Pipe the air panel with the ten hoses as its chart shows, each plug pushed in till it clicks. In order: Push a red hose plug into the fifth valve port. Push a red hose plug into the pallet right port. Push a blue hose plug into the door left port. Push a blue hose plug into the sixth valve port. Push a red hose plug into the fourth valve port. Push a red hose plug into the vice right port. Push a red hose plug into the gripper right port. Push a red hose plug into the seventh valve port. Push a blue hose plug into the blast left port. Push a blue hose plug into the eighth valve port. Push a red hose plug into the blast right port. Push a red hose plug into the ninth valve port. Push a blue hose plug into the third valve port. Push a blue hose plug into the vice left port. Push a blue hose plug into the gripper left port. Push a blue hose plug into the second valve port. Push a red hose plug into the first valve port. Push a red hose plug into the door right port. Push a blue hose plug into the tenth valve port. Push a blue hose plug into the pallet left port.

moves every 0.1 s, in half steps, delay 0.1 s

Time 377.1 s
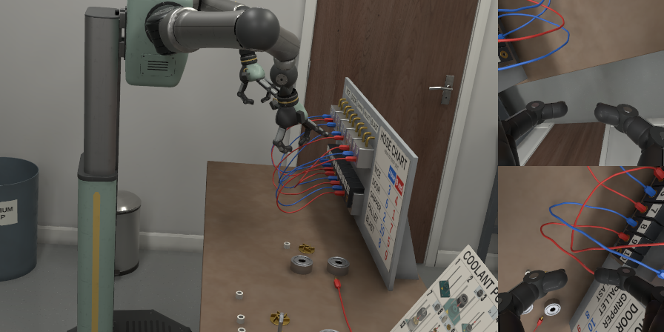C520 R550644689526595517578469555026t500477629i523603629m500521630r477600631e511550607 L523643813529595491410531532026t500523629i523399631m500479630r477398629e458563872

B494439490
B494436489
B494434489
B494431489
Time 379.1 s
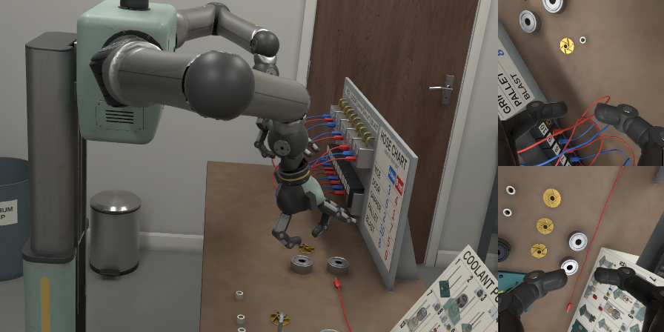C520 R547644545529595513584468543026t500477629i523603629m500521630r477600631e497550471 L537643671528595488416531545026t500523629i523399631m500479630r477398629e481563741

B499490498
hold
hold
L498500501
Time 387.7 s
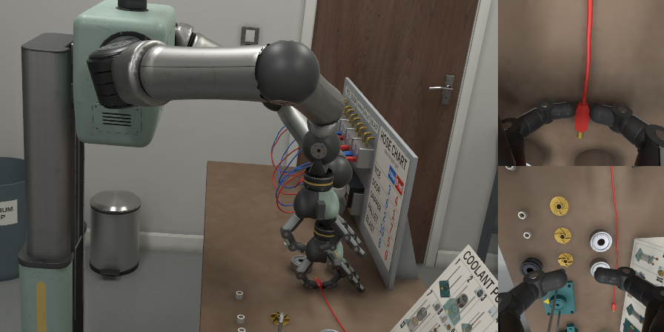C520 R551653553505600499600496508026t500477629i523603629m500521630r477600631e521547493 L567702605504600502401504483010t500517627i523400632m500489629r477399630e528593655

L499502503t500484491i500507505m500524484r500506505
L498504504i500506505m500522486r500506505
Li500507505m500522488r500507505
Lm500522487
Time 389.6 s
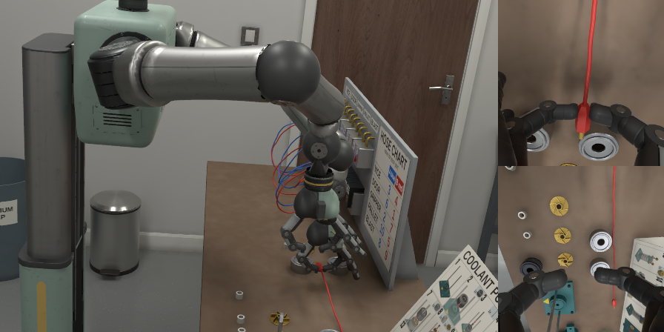C520 R551653553505600499600496508026t500477629i523603629m500521630r477600631e521547493 L566690612504600503401505484008t500516628i523417643m500491628r477418643e530588668

L494438580e498450578
R501504506 L495438585e492450580
R505512513 L496436586e487456575
R518534534 L493438586e479460578
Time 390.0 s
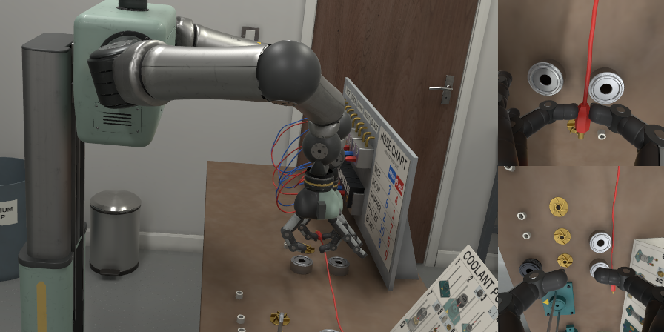C520 R551654554504600498600496508026t500477629i523603629m500521630r477600631e522548495 L566676630504600502402505483008t500516628i523420645m500491628r477422645e528577687

R532554553 L493440586e476458573
R542572566e546568570 L496440586e474458566
R547580575e543578579 L495438585m500521488e469450561
R545584576e537570590 L495438585e468438556
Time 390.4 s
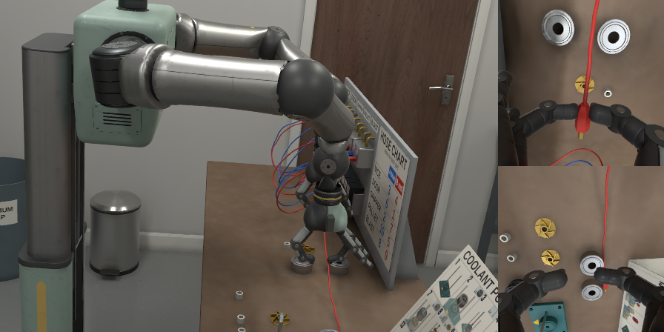C520 R560670568504600498600497508026t500477629i523603629m500521630r477600631e532560510 L565662649504600502401505483008t500516628i523420645m500491628r477422645e521567703

R542580570 L494440583e465432551
R534574557e514574571 L493438581e462438546
R527568545e506572557 L494436583e458440543
R519556528e502552546 L494442583e458448539
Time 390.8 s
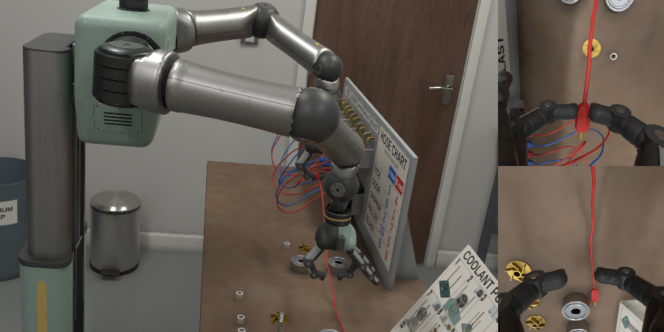C520 R568687581503600498600497508026t500477629i523603629m500521630r477600631e536575526 L564649668504600502402505483008t500516628i523420645m500490628r477422645e512553715

R512542516e500532535 L493450581e459466536
R504524507 L495464573
R499508503 L494480557
L496490533
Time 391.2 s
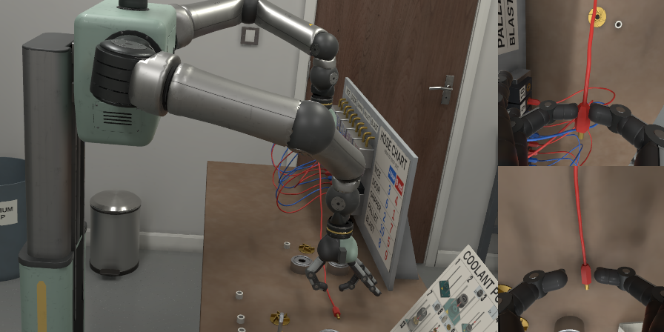C520 R570693584504600498600496508026t500477629i523603629m500521630r477600631e536579531 L563642684504600502401504483008t500516628i523420645m500490628r477422645e503548723

L497496511t500483487m500521489
R500498496
hold
hold
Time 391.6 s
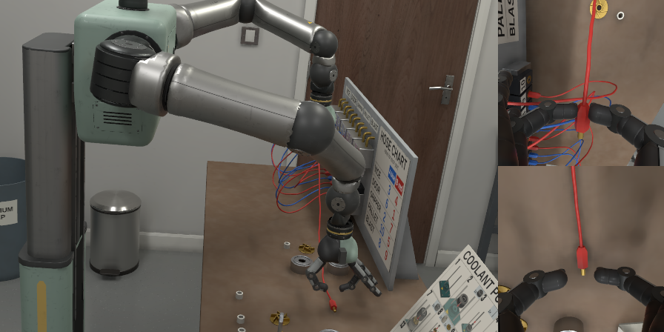C520 R570693584504600498600496508026t500477629i523603629m500521630r477600631e536579531 L563641686504600502401504483008t500516628i523420645m500490629r477422645e502548724

R497498499
hold
hold
L497496495
R497498495 L498496492
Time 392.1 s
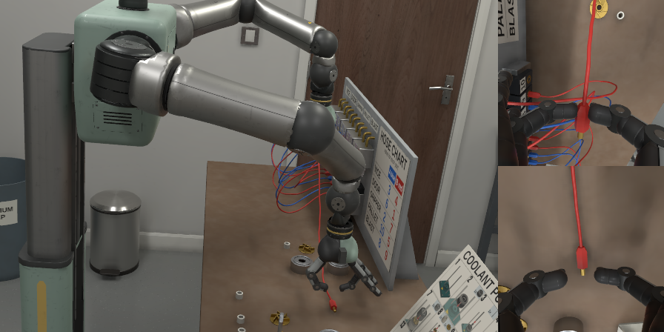C520 R570693584504600498600496508026t500477629i523603629m500521630r477600631e536579531 L562641686504600502402504483008t500516628i523420645m500490629r477422645e502548724

L499498494
hold
hold
R497500499
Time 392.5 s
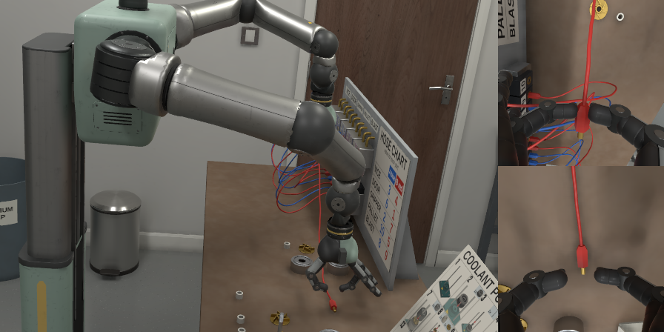C520 R570693583504600498600496508026t500477629i523603629m500521630r477600631e536579531 L563641685504600502401504483008t500515628i523420645m500490629r477422645e502548723

R500508500
R501518502500502500500
R502526503500504500500
R503530505502504499500
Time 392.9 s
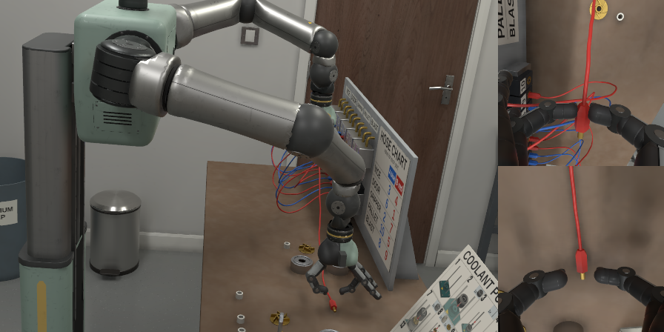C520 R571697584504600498600496507026t500477629i523603629m500521630r477600631e535582533 L563641685504600502401504483008t500515628i523420645m500490629r477422645e502548723

R502532503
R500528500500502500500
R499524498
R499520498t500502500m500498500r500503498
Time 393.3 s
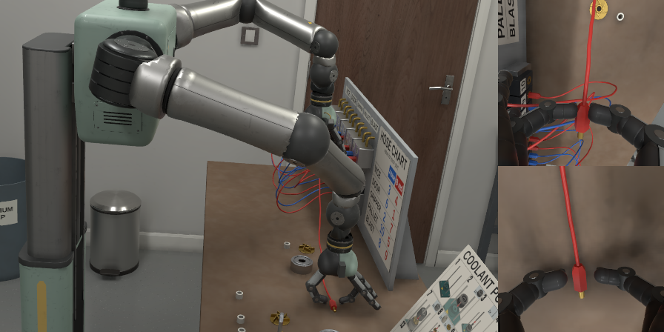C520 R572703585504600498600496505026t500477629i523603629m500521630r477600631e534587536 L563641685504600502401504483008t500515628i523420645m500490629r477422645e502548723

R497512499t500505500m500495500 Lt500483486m500521489
Rt500504501
R499504498m500496501
Rt500502502m500496501
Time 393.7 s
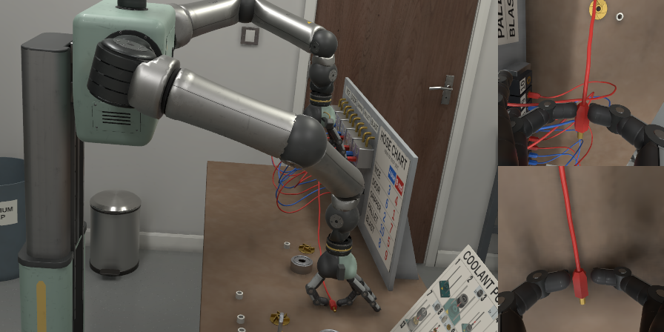C520 R571704585504600498600496505018t500481627i523603629m500516630r477602629e534588536 L562641685504600502401504483008t500515627i523420645m500489631r477422645e502548723

Rm500496501 L499498498m500523485
Rt500502501m500495500 Lt500485489m500525483
Rt500503501m500495500
Rt500501500i500499501m500496498r500499501
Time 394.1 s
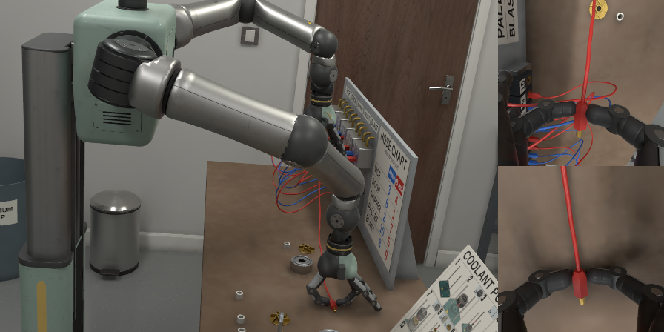C520 R571704585504600498600496505013t500482628i523603629m500513630r477603629e534588536 L562641685504600502401504483008t500514626i523420645m500488632r477422645e502548723

R498504497t500508496i500495504m500486491r500495504
Rt500513492i500494505m500477483r500494505
R498502497t500515491i500494505m500476482r500494505
R498502497t500516492i500494505m500476484r500494505 Lt500486490m500525482
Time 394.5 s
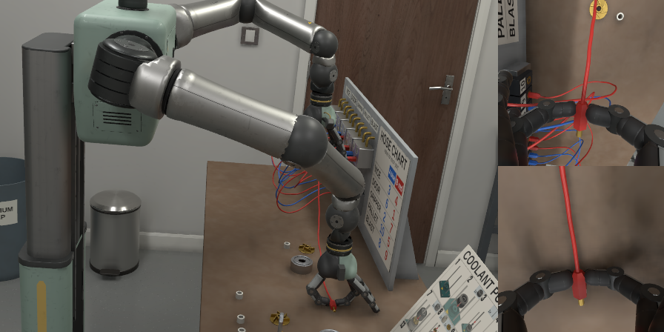C520 R571704585504600498600496505009t500484627i523598633m500510628r477597633e534588536 L563641685504600502401504483008t500514626i523420645m500488632r477422645e502548723

Ri500494505m500477486r500494505
R498504497t500516491i500494505m500478487r500493505
Ri500493505
Rr500493505
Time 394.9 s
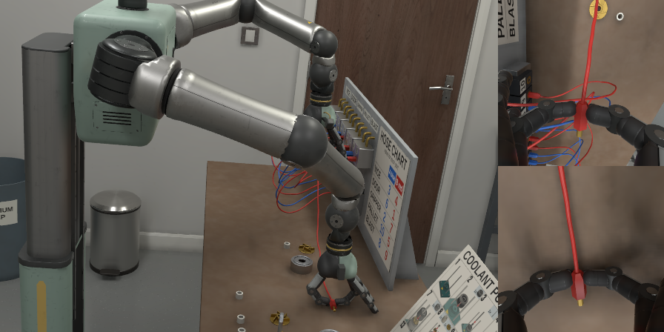C520 R572704585505600499600495505008t500483628i523595635m500509628r477594636e534588536 L562641685504600502402504483008t500514626i523420645m500489632r477422645e502548723

hold
Rt500517490i500493505r500493504 Lm500525481
hold
hold
Rt500517489m500478487r500493504
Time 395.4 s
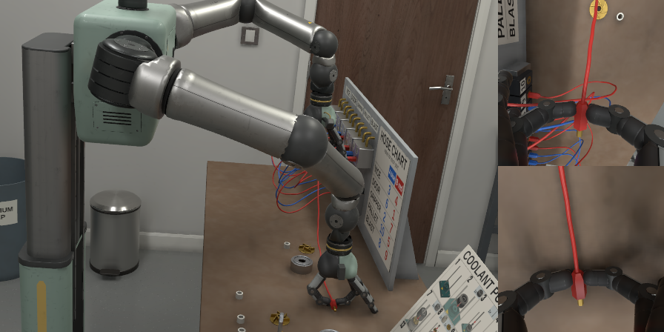C520 R572704585506600499600495505008t500484628i523594637m500509628r477592637e534588536 L562641685504600502401504483008t500514626i523420645m500489632r477422645e502548723

hold
hold
R493500497 L498492497
R493492497 L498486497
R492470498501496502500i500495503r500493504 L495476491501504497500t500486491m500525480
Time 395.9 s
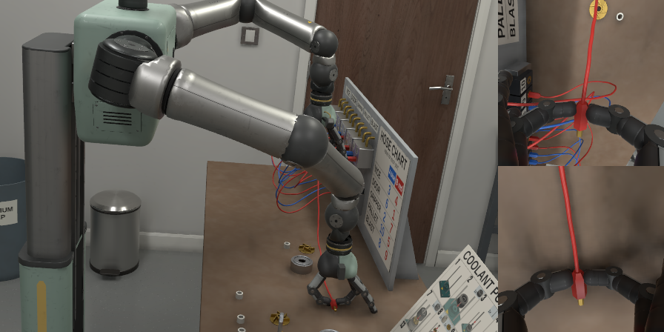C520 R572703585505600499600495505008t500484628i523592638m500509628r477589639e534587535 L563640685504600502401504483008t500514626i523420645m500489632r477422645e502548723

R487446498503492501500r500493504 L491470485499508494500e493480500
R479420492503482498500i500497501r500493504 L479482473493520488500e478486513
R467404484506470494500t500517488i500496502m500478487r500494503 L469500463490532483500
R462396483507462491500i500494503r500494503e495428429 L462516460489538478500
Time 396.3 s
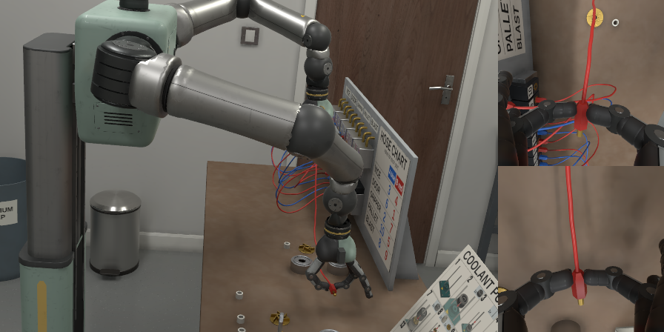C520 R568688584508600502598492519008t500484628i523586641m500509628r477581644e535577524 L559637680512599497401512498008t500514627i523420645m500489631r477422645e496546728

R460394480508456490500i500494503e489424427 L461524458488542477500
R457404479508454490500 L463524457486542476500e447536541
R455412476508454490500i500496502 L463520457485544474500e448532533
R455418476510452489500 L462516455485544474500
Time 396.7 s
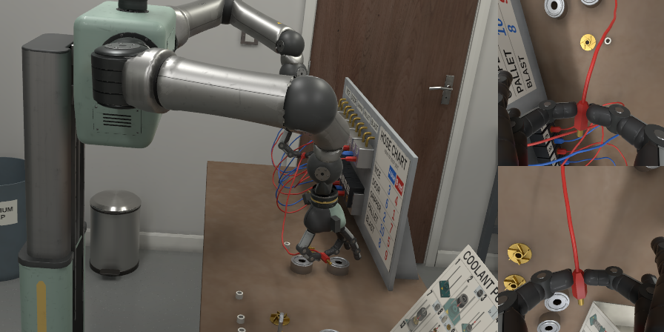C520 R559666580514598512585482550008t500484628i523580644m500509629r477578645e531560507 L552642670527594481409531528007t500515627i523420645m500490631r477422645e485553736

R452426475510450489500 L460518456486542476500
R453422477510450489500 L462516455487544475500
R455424476508450490500 L463516457487544475500
R456428477508452490500 L464518459486544476500
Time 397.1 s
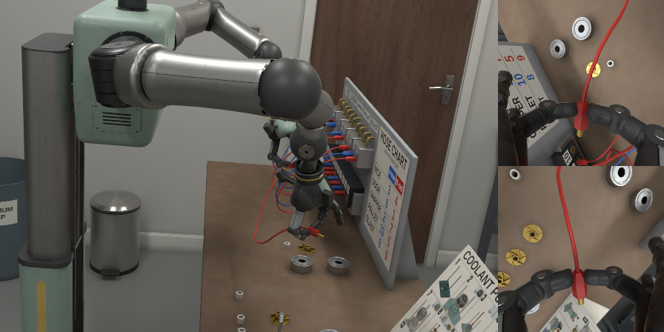C520 R550649575516596525558471576008t500484628i523579645m500509629r477577645e520552490 L544646660534586462430550551007t500515627i523420645m500490630r477422645e473561742

R459432478508454490500 L464518459486544476500
R467446484508464493500 L465516458486542476500
R478464490505476497500t500517487i500499500m500479488 L468516461487540478500
R489482493502488499500 L474514471489532481500
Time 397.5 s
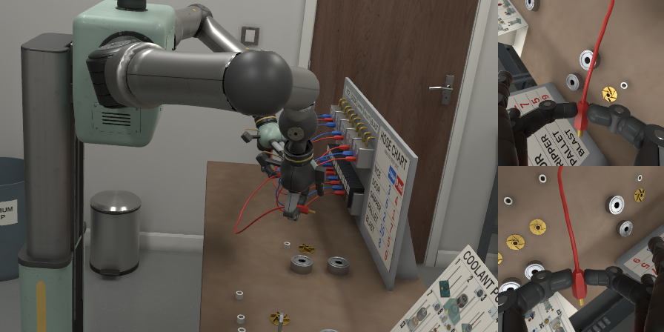C520 R542637572513593534533463587008t500484628i523578645m500510629r477577645e510549479 L536650651533575443460566563007t500515627i523420645m500490630r477422645e466566744

L483508480492522486500
R500498500500500500500 L490504487496512493500
L494502494499506498500
hold
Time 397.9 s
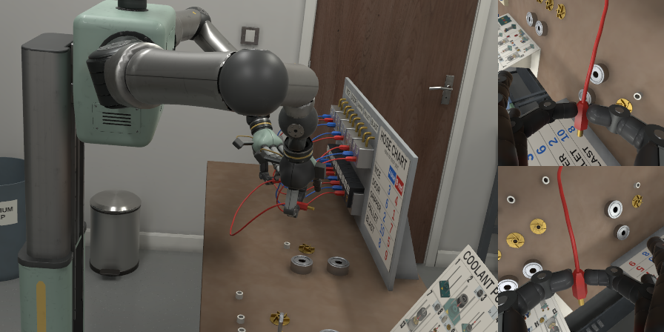C520 R543636572513593534532463587008t500484628i523578645m500510629r477577645e509549479 L534652648530571436471571565007t500515627i523420645m500490630r477422645e465568744

Le497506499
hold
hold
R497500499
